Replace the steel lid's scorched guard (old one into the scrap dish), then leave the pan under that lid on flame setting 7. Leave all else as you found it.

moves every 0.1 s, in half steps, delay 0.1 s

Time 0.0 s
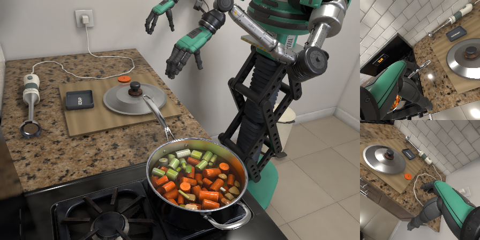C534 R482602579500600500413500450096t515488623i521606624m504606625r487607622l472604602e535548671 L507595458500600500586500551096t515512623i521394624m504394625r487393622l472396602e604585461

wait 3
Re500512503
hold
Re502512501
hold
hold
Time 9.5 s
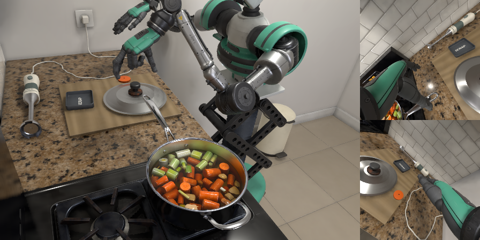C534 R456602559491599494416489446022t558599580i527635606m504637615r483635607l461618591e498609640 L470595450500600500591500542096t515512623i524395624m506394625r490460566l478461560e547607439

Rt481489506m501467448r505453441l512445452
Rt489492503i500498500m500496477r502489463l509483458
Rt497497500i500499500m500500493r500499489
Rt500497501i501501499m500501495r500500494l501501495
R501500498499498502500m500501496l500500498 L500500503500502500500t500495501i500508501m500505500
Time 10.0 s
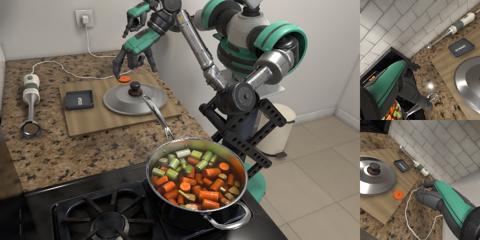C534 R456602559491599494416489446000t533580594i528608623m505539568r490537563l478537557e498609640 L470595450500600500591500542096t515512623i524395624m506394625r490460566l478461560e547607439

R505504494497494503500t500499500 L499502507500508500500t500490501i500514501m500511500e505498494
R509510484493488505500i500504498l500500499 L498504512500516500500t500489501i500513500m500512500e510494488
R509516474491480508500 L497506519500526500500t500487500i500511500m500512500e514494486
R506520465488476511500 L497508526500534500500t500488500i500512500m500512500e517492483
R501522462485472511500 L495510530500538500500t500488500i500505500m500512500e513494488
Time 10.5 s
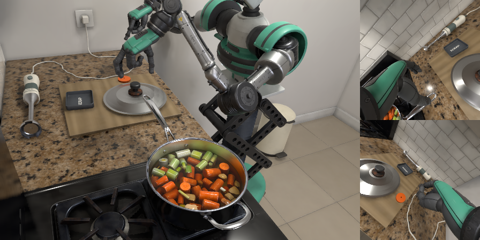C534 R457604557489599490420485441000t533579594i528607624m505540564r490537558l478537555e501612641 L469596451500600500594500534078t515501624i524410625m506406625r490460566l478461560e549606437

R498524459484470513500 L494510529502538501500t500494500i500505500m500505500
R499528460484470513500 L494510529502538501500t500496500i500503500m500505500
R505538457484472513500 L497510529500538500500i500502500m500502500l501500499
R512552452484474513500 L497510529500538500500t501484498i499507499m500508498r500499498l501500498
R520564449487476512500e533524510 L495510527502538501500t500499500i500501500m501501500r500499500l500500499
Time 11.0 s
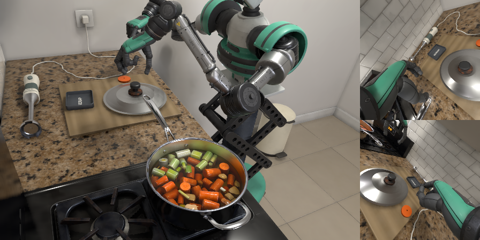C534 R457612544482594472443467425000t533579594i528607624m505540564r490537558l478538554e507623640 L468599460500600499600500496053t515488624i524420625m506419625r490460566l479461560e550607436

R530574449489480509500e528490529 L495510527502536501500t500502500
R543576455492486506500e520468538 L494510529500536500500r500500501l500500501
R557568467495490503500e516460537 L495510530500538500500m500499500
R559554476496492502500e511462530 L497510529500538500500
R544536485496494502500e505470519 L497510529500538500500
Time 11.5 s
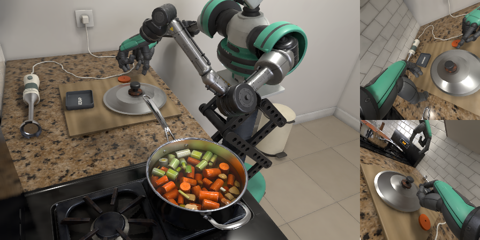C534 R466631531480590461459456420000t533579594i528607624m505540564r490537558l478538554e513621646 L466602468500600500592500461049t515486624i524421625m507421625r490460566l479461560e548608439

R528520492e501482511 L494510529500538500500
R511508496 L494510529500536500500
L494510529500536500500
L494514532500538500500
L493518539501538498500
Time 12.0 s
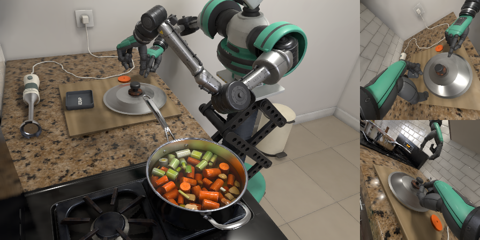C534 R473636529480589459461454420000t533579594i528607624m505540564r490537558l478538554e514617649 L465604475500600500576500435049t515486624i524421625m507420625r490460566l479461560e543608443

L493524549503538500500
L489534559502536501500
L488542571500536500500
L489542569500532500500e482498524
L492532553500522500500e491490508
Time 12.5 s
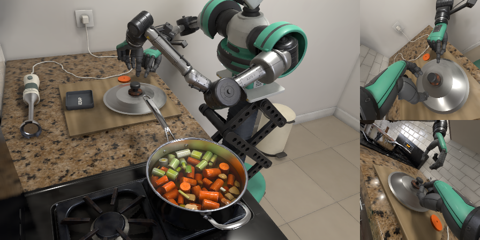C534 R472636529480589459461454420000t533579594i528607624m505540564r490537558l478538554e514617649 L463613490500600500545500411049t515486624i524421625m507420625r490460566l479461560e537610451

L495518530500522500500e494480500
L498508512502532501500e490468499
L499502502502548501500e485450503
L500500500500566500500e475432518
L500498500500578500500e465420538
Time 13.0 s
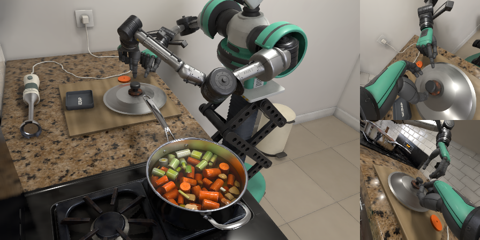C534 R473636529480589459461454420000t533579594i528607624m505540564r490537558l478538554e514617649 L461618498500600500515500401049t515486624i524421625m507420625r490460566l479461560e534602453

L500498500500582500500e461422562
L500498500500576500500
L500498500500562500500e472454583
L500500500500542500500
hold
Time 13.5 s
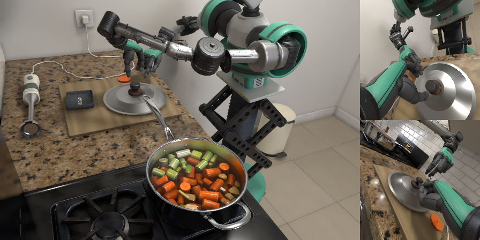C534 R472636529480589459461454420000t533579594i528607624m505540564r490537558l478538554e514617649 L461618498501600500449501414049t515486624i524421625m507420625r490460566l479461560e525585469

L501502498500504500500
hold
hold
hold
R493512496e493496496 L503514500e504504483
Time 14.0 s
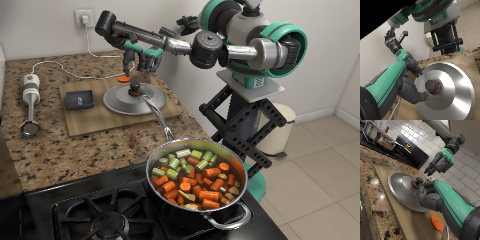C534 R472636529480589459461454420000t533579594i528607624m505540564r490537558l478538554e514617649 L461618498500600500442501418049t515486624i524421625m507420625r490460566l479461560e524583473

R482526490e488500493 L508532496e507512470
R478538489 L508546494e509522468
R482540490 L507550495e507526477
R497536497 L504548498
R512522502 L500534500t500497500i500503500m500503500
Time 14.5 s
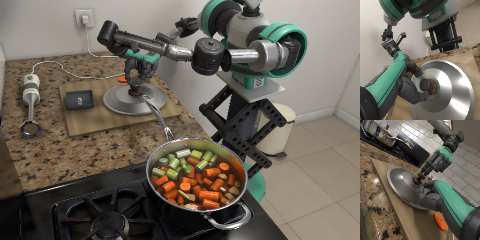C534 R468643527481589459461455420000t533579594i528607624m505540564r490537558l478538554e513619647 L463627497501600500442500418049t515486624i524421625m507420625r490460566l479461560e525587467

R517518504 L502520501t500491500i500508500m500508500
R516514503i501503498 Lt500488500i500512500m500512500
R512510502i501502498 Lt500489500i500512500m500512500
Ri502500498 Lt500495499i500502499m500502499
Ri503500498 Lt502478494i499508497m499509496r500500497l500500498
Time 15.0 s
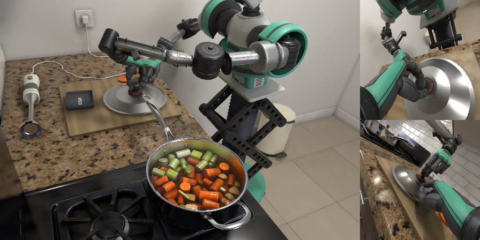C534 R471647527480589458461454420000t533579594i527611622m505540564r490537558l478538554e515620648 L463632497500600500442500418033t515479625i524431626m507429626r490460566l479461560e526590467

Lt504463486i498515495m499516493l501500497
Ri502496499 Lt504460483i497518494m499520492r500500497
Lt503466487i498517495m499519493r500500497l501499497
Ri500496501 Lt502471490i498515496m499517494r500500497
Lm500517494r500500497l500500498
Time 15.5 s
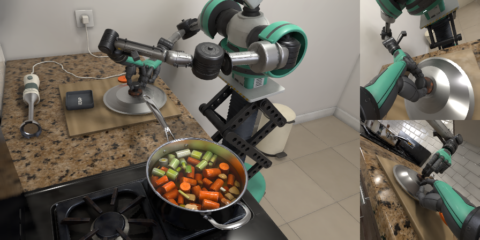C534 R471648527480589459461454420000t533579594i530612618m505540564r490537558l478538554e515621648 L463632497500600500442501418030t516476624i524431625m506429625r490460562l479461556e526590467

L500498503r500500497l500500498
Ri499496502 L500496503
Li498514496r500499497l500499498
Ri499496503 Lt502466487i498516495m499518493l500499498
Lt502468489i498515496
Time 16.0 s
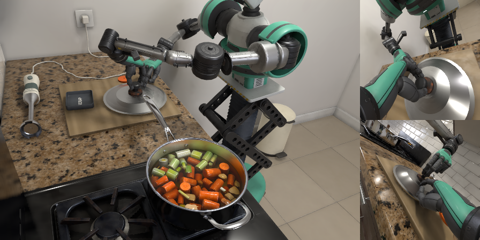C534 R472648527480589459461454420000t533579594i529611619m505540564r490537558l478538554e515620648 L463632497501600500442500418031t516476624i524432625m506429625r490460558l479460553e526590467

Ri499496502 Lr499499499l500499499
Ri499495502 L500496503500488500500t503463485i497518494m500520492
L500496503500464500500t504459482i497520493m500522491r500498499
L500496500500434500500t503462484i497518494m500521492
R500504500 L501498498500408500500t502469489i498514496m500517494e559520396
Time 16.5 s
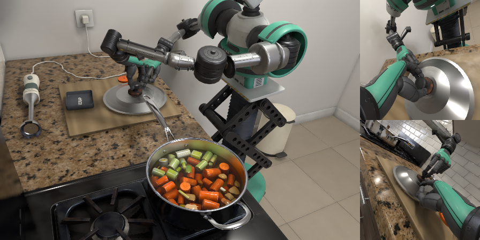C534 R472647527480589458461454420000t533579594i529610621m505540564r490537558l478538554e515620648 L463632497501600500458500409030t516476624i524432625m506429625r490457556l478458551e527591462

L501496498500394500500i498515496
L501498498500390500500t503465486i498517494m499520492
Ri500495502 L501498498500390503500t504461484i497519494m499522491e565492426
L501498498499394502500t504459482i497520493m499523490
L500498497500398500500
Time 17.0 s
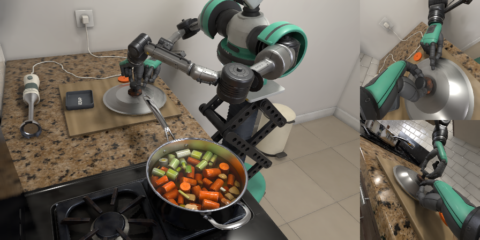C534 R472648527480589458461454420000t533579594i529611621m505540564r490537558l478538554e515620648 L463632498500600500552500414030t515476624i524432625m506429625r490457556l478458551e544594438

L498498499500402500500
Ri499493503 L500498497499402502500e508482494
L500498497499400502500
L497498497498396499500
L497498497498392499500
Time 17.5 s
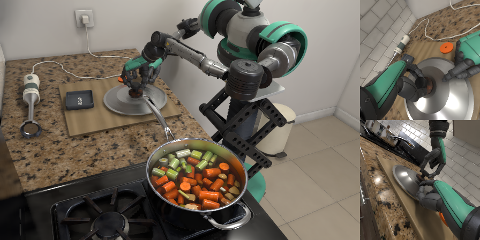C534 R472648527480589458461454420000t533579594i530611621m505540564r490537558l478538554e515620648 L463631498500600501599500489030t515476624i524432625m505429625r490457556l478458551e549588434

Ri499494502 L497498497497388500500
L500498497497388500500e438478571
Ri498494502 L500498497497388497500
L501498498497388497500e444476586
Ri497493502 L501500498498388499500e451452592
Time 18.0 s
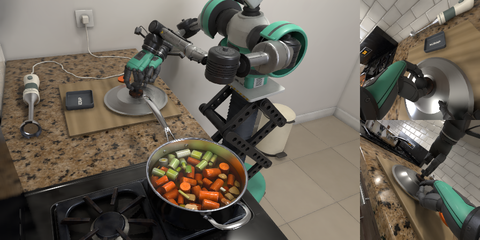C534 R472648527480589458462454420000t533579594i530611621m505540564r490537558l478538554e515620648 L462631498500600501561500579030t515476624i524432625m505429625r490457556l478458551e534585449

L501500498498390499500e460442597
L501498498500390497500e467470595
L503500500500390497500e475482594
L503500500500392497500e480478601
L502500501498408499500e490482593
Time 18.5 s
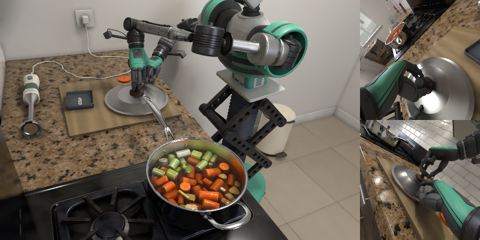C534 R472647527480589458462453420000t533579594i529609621m505540564r490537558l478538554e515620648 L462631497500600500473500596030t516476624i524432625m505429625r490457556l478458551e524575474

L500500503500430500500t501467488i498516495m500518493e495494574
Ri498495502 L500498503502460501500t500487497i499506499m500507498
Lt500501500i500499500m500500501
Lt500501500m500499500
Ri499497501 Lt500501500i500499500m500499500
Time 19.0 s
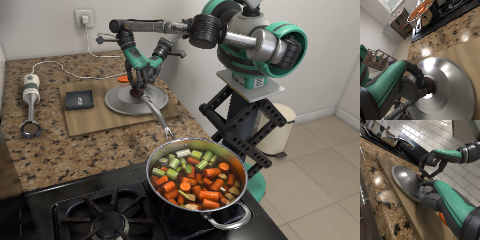C534 R472647527480588458462453420000t533579594i528608622m505540564r490537558l478538554e515620648 L463631497500600500427500568034t516478624i524430626m505427626r490457556l478458551e523573489

Lt500501500i500499500m500498499
Lt500505499i499496499m500496499r500501501l500500501
Lt499505500i499495500r500502504l500500503
L498502499500504500500t499503500i499495500m501497500r500501503l500501503
Ri500497501 L500502497498542499500t499503500i500496500m501497500r500501506l501502506e506480471
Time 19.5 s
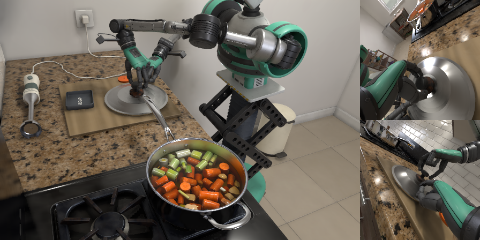C534 R472647527480588458462453420000t533579594i528609621m505540564r490537558l478538554e515620648 L463631497500600500428500569043t516483624i523425625m505423625r490459558l478459553e523573489

L500502497500584500500t500501500m501499500e510472432
Re497506497 L500498500502606501500t500501500r500501505l500500503e516486406
L499498502502612501500m500501500r500500502l500500502e520502402
Ri500496502 L497496500502612501500r500500502
R500504500503500500500 L500500500500610500500
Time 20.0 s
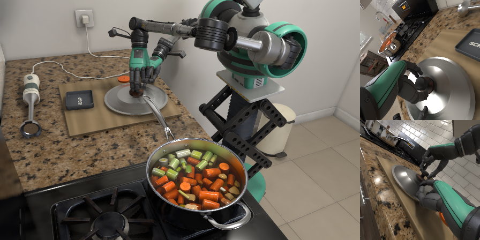C534 R472647527480589458461453420000t533579594i528610621m505540564r490537558l478538554e515620648 L462631497500600500492500600047t515484624i524422625m506422625r490460565l478460558e526570471

L502502501500610500500
L502500501500610500500
L502500501500610500500
L503500500501610498500
L501502498501610498500e558516428
